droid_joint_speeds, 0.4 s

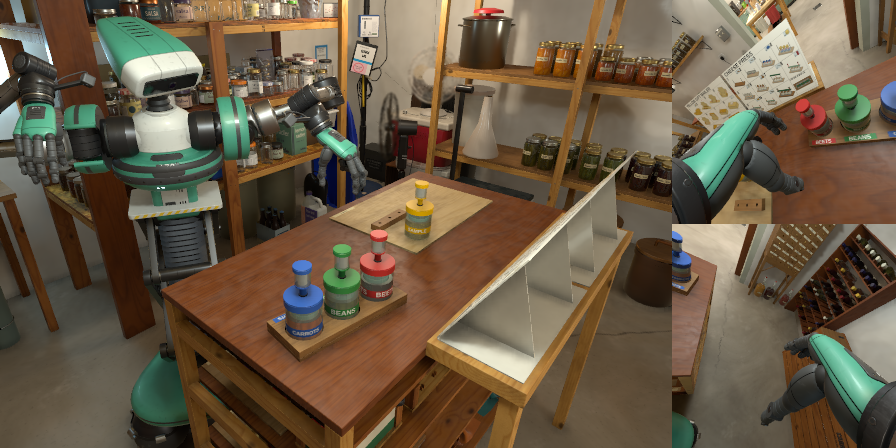R joints 98 64 -47 128 -94 108 -122, 376 -211 356, 0 0 -100, 100 0 0, 96, tips 15 -12 123, 21 106 124, 4 106 125, -13 107 122, -28 104 102. L joints -12 109 32 112 77 -87 76, 463 409 276, 0 0 -100, -70 -71 0, 80, tips 15 1 124, 23 -94 126, 7 -95 126, -10 -40 66, -21 -39 60. Torso joints 287. Base. Camera 1440 76 686, -85 28 -45, 31 95 0

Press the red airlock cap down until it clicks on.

done
